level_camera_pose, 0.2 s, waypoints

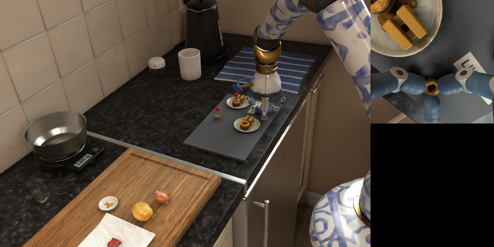R 181 650 982, -1 100 0, 19 0 98, 14, tips 0 -16 131, 13 7 131, -13 8 131. Base. Camera 659, -5 56 83, 100 9 0
R545662495499600500519500598014t500500500i500500500m500500500 B500500500

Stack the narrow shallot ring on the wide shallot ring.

R545663495499600500519500598000t500503499i498499499m504498498
